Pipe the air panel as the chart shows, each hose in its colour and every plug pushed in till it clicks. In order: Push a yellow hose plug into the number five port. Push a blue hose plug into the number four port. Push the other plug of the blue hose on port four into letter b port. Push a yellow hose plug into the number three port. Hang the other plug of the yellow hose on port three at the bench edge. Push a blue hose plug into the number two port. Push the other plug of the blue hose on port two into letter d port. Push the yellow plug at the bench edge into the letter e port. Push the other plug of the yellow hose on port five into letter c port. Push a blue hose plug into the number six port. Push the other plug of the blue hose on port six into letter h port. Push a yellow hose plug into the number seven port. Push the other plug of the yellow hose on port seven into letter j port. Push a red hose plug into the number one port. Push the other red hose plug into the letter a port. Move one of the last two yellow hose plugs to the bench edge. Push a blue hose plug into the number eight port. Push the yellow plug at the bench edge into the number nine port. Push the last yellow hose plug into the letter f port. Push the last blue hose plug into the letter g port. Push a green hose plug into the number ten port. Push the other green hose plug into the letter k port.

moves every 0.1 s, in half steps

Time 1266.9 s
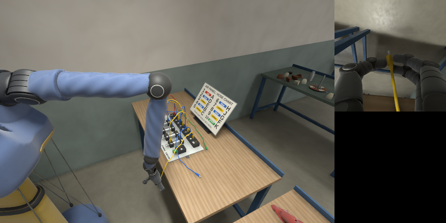C534 R481770421517598513447498585009t500482659i515514660m485514660e487576415

Rt500504500
Rt500506495i500494496m500495497
Rt500513491i500488493m500490494
Rt500514490i500486492m500489493
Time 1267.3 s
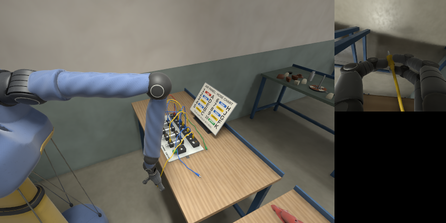C534 R481770421517598513447498585003t500485658i515514660m485507656e487576415

Rt500512492i500487493m500494497
Rt500511494i500487494m500499501
Rt500507496i500490496m500504504
Rt500504498i500492497m500506505
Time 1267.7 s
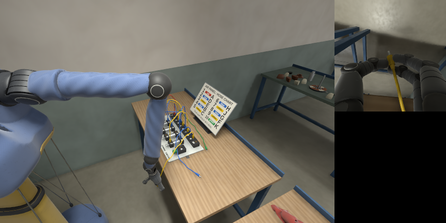C534 R481770421517598513447498585002t500486658i515514661m485505657e487576415

Rt500502498i500493497
Rt500501499i500494498m500504502
Rt500501499i500495498
Rt500501500m500501500
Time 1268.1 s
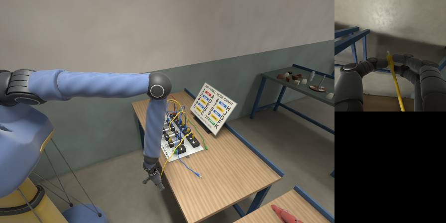C534 R481770421517598513447498585005t500484658i515513660m485510660e487576415

hold
hold
Rt500502499
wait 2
R491484496
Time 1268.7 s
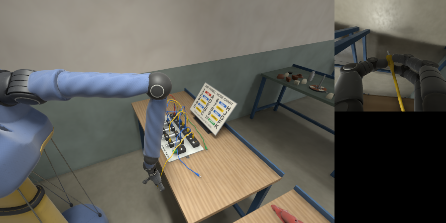C534 R481770421517598513447498585005t500484659i515513660m485510660e487576415

R483466493t500503498i500495498m500499499
R480442491501500498500
R479424493502500496500e496440483
R484404497502500494500e493420482
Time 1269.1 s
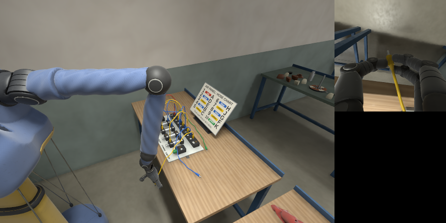C534 R477759420519597513447499585005t500484659i515512660m485509659e486568410

R488386502503502493500e487400464
R495376507506504492500t500504498i500495497
R500384511508506492500
R503384512507508494500
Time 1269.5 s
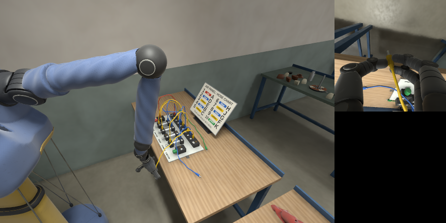C534 R477734421525596516450499587005t500484659i515512660m485509659e482545401

R507386518508510492500e464402441
R511388524509512493500e460406446
R514390530509512493500e457410453
R515390537510512491500e456414460
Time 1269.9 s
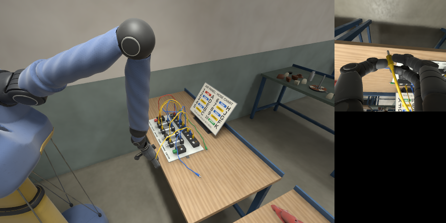C534 R480711426531593519457496590005t500484659i515512660m485509659e474524390

R515394541510514491500e456422464
R515396546512514492500
R517400553511514494500
R516404559511514494500
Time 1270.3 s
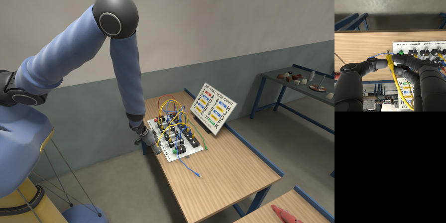C534 R483690436538590522466491594005t500484659i515512660m485509659e464507383

R516408565512514492500
R513412573512514492500
R508416579511514494500
R503422586511512494500e484480502
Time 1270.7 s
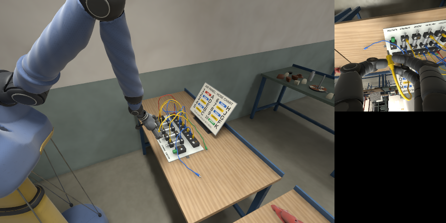C534 R486672451544586525475485596005t500484659i515512660m485509659e456496384

R499430591511512494500e494492504
R497436594511510494500e503494525
R493442599509510495500e509492550
R488450606507508494500
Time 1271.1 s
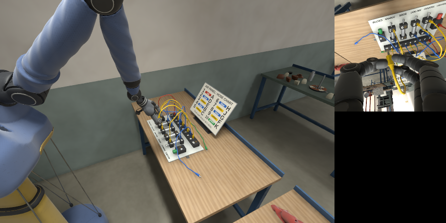C534 R485659471549583527482479596004t500484659i515512660m485509659e455492389

R484460610507506494500
R481476611
R477494612503502499500
R477522605
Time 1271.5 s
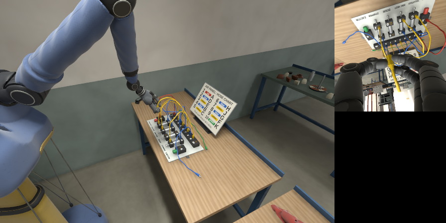C534 R482656495551582528484477596004t500484659i515512660m485509659e460495405

R484548595e557582591
R500574572i500494497m500499499
R518590549
R533598529
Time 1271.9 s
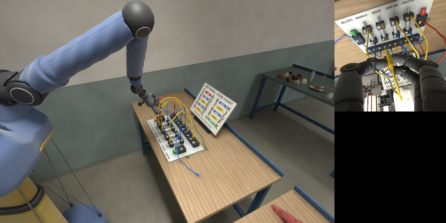C534 R483670508551582527485478596004t500484659i515512660m485509658e472514420

R543598520m500499500
R549596517
R553596518
R557594520
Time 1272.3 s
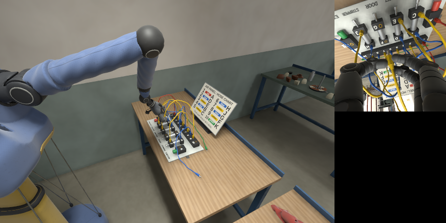C534 R495693514551582527485477596004t500484659i515512660m485509659e480533425

R559594519
R562592518
R560590517
R553578514m500501500
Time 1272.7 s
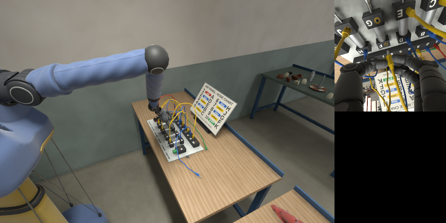C534 R506711518551582527485477596004t500484659i515512660m485508659e484552427

R544564510t500503499i500495498
R532544507
R521528502
R511510500
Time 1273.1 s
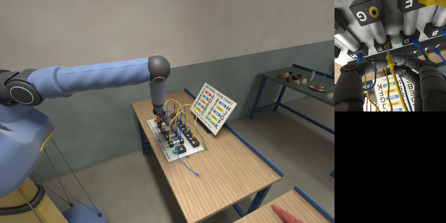C534 R514722520551582528485477596005t500484659i515513660m485509659e485562428

hold
hold
hold
hold
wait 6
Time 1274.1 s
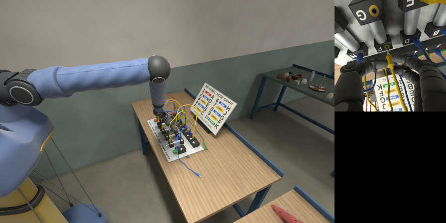C534 R514723520551581528484477596005t500484659i515513660m485509659e486563428

R499504497504500495500
R501512498506500492500
R501518498508500491500
R504514500508500491500
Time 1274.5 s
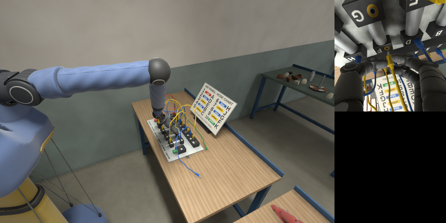C534 R515726520555577531483474595005t500484659i515513660m485509659e486566428

R501508498
hold
hold
hold
hold
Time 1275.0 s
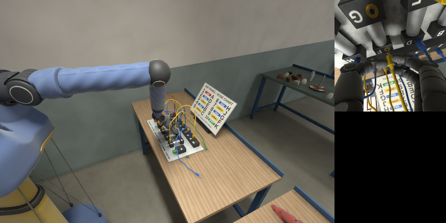C534 R515726520556576532483473595005t500484659i515513660m485509659e486567428

hold
hold
R498500499499500497500
R496504498498500495500
R499506497
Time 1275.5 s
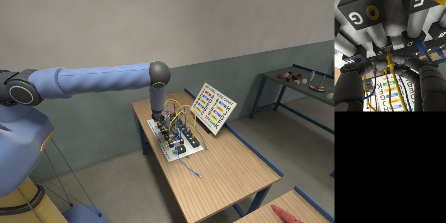C534 R515728520558575531482474595005t500484659i515513660m485509659e486569429

R503504499
R504502500
R502502501
R501502498
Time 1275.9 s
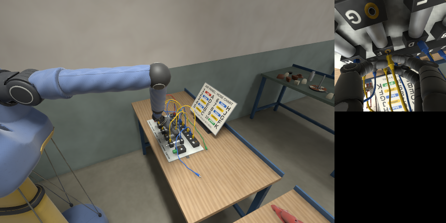C534 R516729521558575531482474595005t500484659i515512660m485509659e486571429

R497502497
hold
hold
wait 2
R498498499
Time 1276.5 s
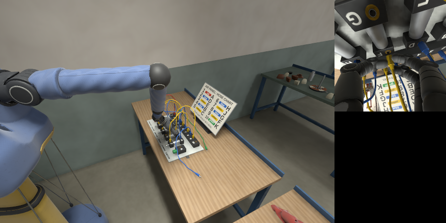C534 R516729521558575531482474595004t500484659i515513660m485509659e486571429

hold
hold
Ri500494497m500499500
R499498497t500507497i500491495m500496499
Rt500510494i500489493m500494497
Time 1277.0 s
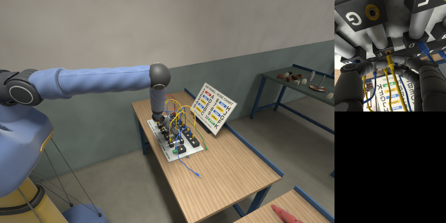C534 R516729521558575531482474595003t500484659i515513660m485508658e486571429

R501498498i500488493
Rt500511494i500487493m500496498
R499502497t500509495m500499500
R499506497t500510495i500486493m500499500
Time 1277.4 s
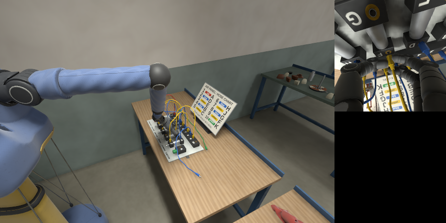C534 R516730521558575531482474595002t500485658i515513660m485505657e486572429

R498508499
R498510499
hold
hold
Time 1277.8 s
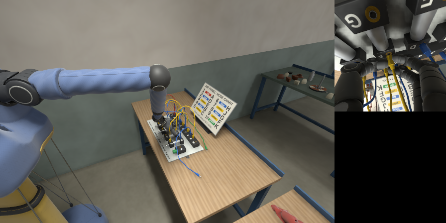C534 R516731521558575531482474595001t500485658i515513660m485505657e486573429

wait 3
R499500497t500505498i500492497
R499498497t500500501i500499500m500499500
Rt500498500i500501500m500502500
R498496499499498502500t500497500i500503500m500503500
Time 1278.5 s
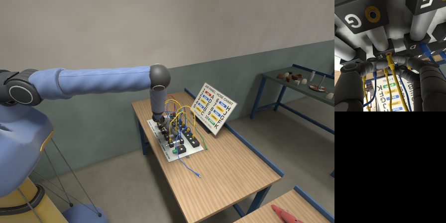C534 R516731521558575531482474595004t500484659i515514660m485505657e486573429

R500488500502496510500t500496499i500504500m500505500
R500478500503496519500t500495500i500505500m500511502
R500472500504496526500t500497500m500510502
R500472500504494526500t500499500i500501500m500508502
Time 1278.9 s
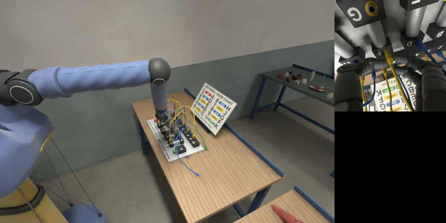C534 R516728521546582535483470594016t500479658i515519660m485516659e486565428

R498482499502496516500
R499492497t500501500m500502501
hold
hold
